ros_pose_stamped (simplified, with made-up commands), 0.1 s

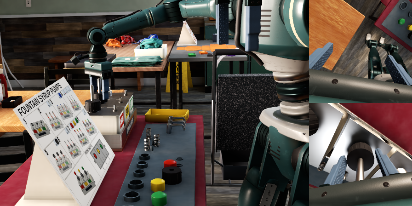R 439 -551 144, 0 0 -100, 43 -90 0, 60. L 321 340 409, 0 0 -100, 0 -100 0, 110. Base. Camera 679 1116 499, -25 -94 -23, -96 26 -3
right_pose: {position: {x: 0.4388, y: -0.5507, z: 0.1435}, orientation: {x: -0.975, y: -0.221, z: 0.001, w: 0.000}}
right_gripper: {position: 0.0600}
left_pose: {position: {x: 0.3210, y: 0.3402, z: 0.4092}, orientation: {x: 1.000, y: 0.000, z: 0.000, w: 0.000}}
left_gripper: {position: 0.1100}
base: {forward: 0.0000, left: 0.0000, turn_left: 0.000}

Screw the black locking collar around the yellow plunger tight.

right_pose: {position: {x: 0.4389, y: -0.5508, z: 0.1431}, orientation: {x: -0.896, y: -0.444, z: 0.001, w: 0.000}}
left_pose: {position: {x: 0.3211, y: 0.3404, z: 0.4096}, orientation: {x: 1.000, y: 0.000, z: 0.000, w: 0.000}}
base: {forward: -0.0002, left: -0.0001, turn_left: 0.000}
